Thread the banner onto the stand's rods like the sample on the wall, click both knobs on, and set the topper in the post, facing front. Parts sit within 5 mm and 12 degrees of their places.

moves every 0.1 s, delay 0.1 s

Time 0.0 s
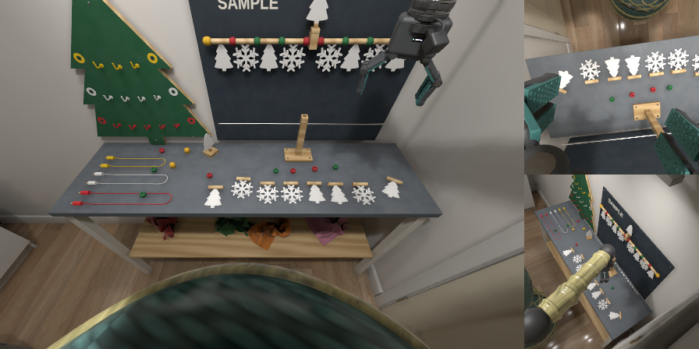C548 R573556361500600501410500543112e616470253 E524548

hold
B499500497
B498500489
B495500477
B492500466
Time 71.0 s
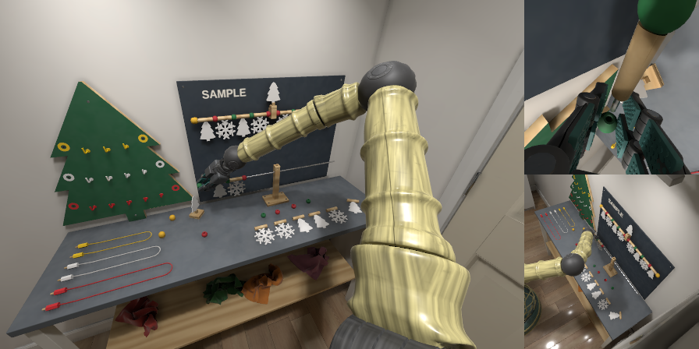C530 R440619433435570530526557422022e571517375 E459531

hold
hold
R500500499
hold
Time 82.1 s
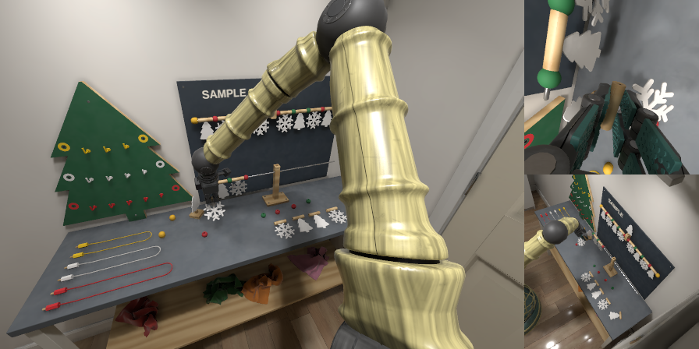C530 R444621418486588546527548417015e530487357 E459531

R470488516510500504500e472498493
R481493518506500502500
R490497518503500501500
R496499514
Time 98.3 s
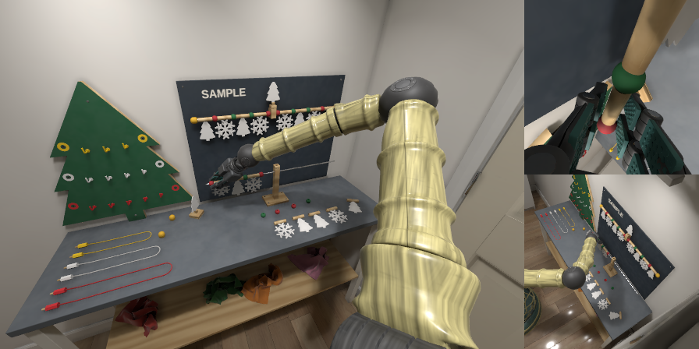C530 R453620437435569530525557422036e587526373 E459531

hold
hold
hold
hold
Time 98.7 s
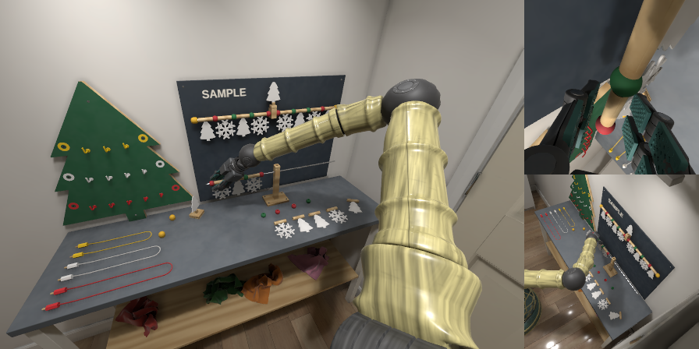C530 R453619438435569530525557422040e587526373 E459531

R500495497
R501491492
R502486484499499498500
R501483475498498496500e511497493
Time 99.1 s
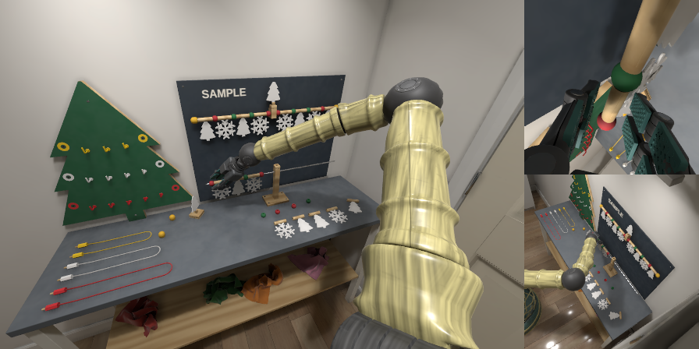C530 R454617435435570530525557422040e589523371 E459531

R498485465496495492500e506494494
R494492455493493488500e494489497
R490502447491491484500e480485501
R488510443490490481500e469483504
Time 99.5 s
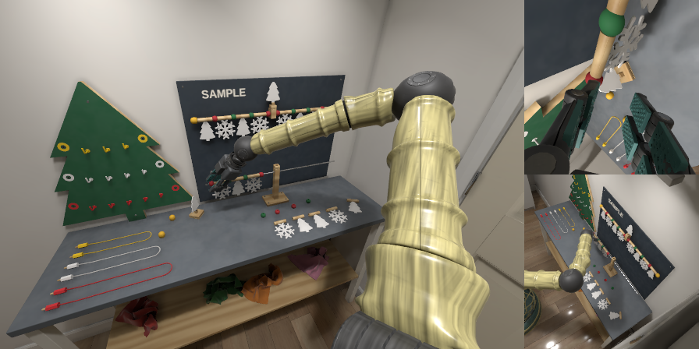C530 R452612419443580519538547420040e587519370 E459531

R489515448490490482500
R491517455491491484500
R494514468494493489500
R496509480496496493500
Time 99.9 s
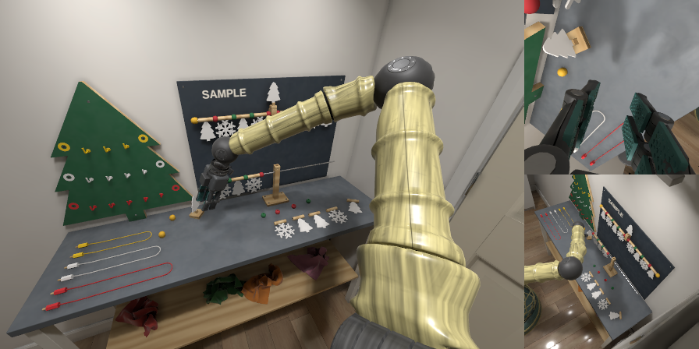C530 R448619398464593502558524422040e573513372 E459531

R498504490
R499501497499499499500
hold
hold
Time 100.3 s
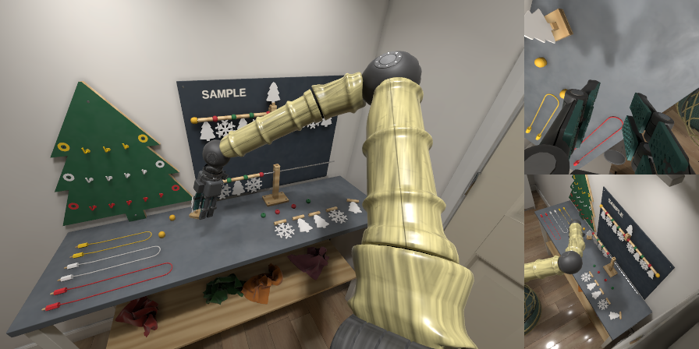C530 R447620394468595498561519423040e571513372 E459531

B500500499
B500500493
B500500482
B500500469
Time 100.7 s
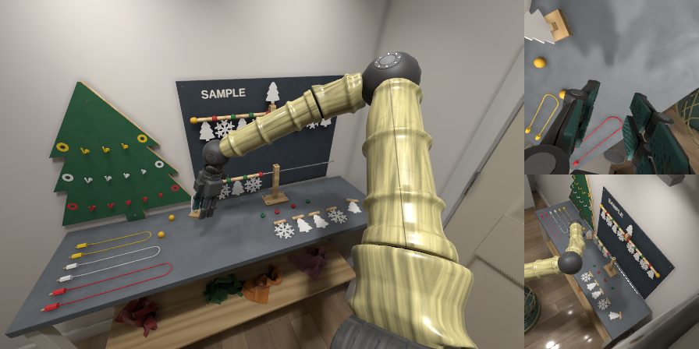C530 R447620394468595498561519423040e572513372 E459531

R502499500 B500500456
B500500446
B500500438
R501500499 B500500431
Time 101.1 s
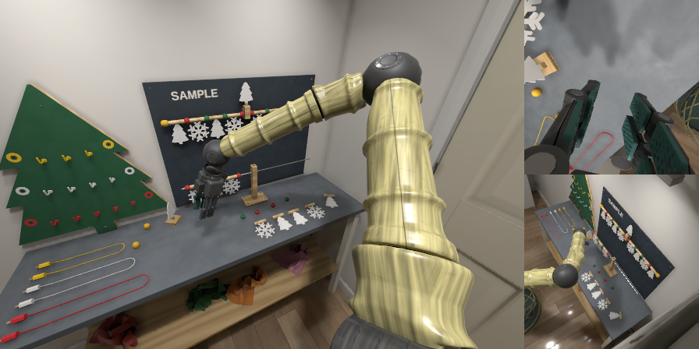C530 R447620395468595498561519423040e575513371 E459531

B500500427
B500500426
B500500427
B500500430
